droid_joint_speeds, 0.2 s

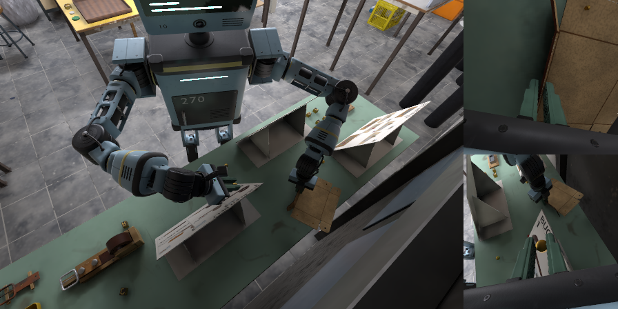R joints 100 21 -80 79 124 -66 126, 491 44 1143, -20 73 -65, 96 27 1, 17. L joints 86 62 -107 102 66 -63 10, 420 381 825, 9 10 -99, 63 77 13, 10. Torso joints 500. Base. Camera 799 -39 1795, -54 12 -83, 18 98 3

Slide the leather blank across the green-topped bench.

[0.00, 0.00, 0.00, 0.00, 0.00, 0.00, 0.00, 1.00, 0.00, 0.00, 0.00, -0.01, 0.00, 0.00, -0.01, 0.91, 0.000, 0.000, 0.000, 0.00]
